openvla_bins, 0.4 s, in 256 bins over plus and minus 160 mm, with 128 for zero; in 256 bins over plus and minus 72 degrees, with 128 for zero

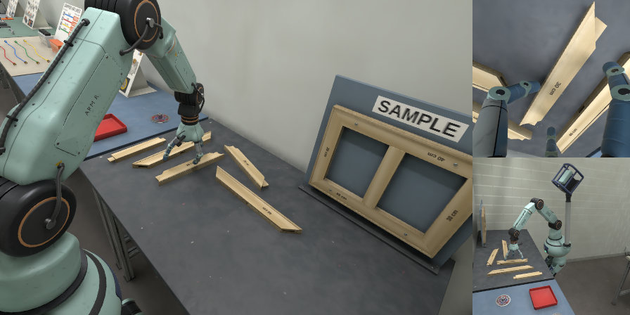R -170 -1 963, -9 82 57, -66 -48 58, 125, tips 0 -29 145, 79 46 142, -79 46 142. Base. Camera 629, 8 -81 -57

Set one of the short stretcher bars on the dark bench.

132 127 130 128 128 128 224 128 128 128 128 128 128 128 128 128 128 128 128
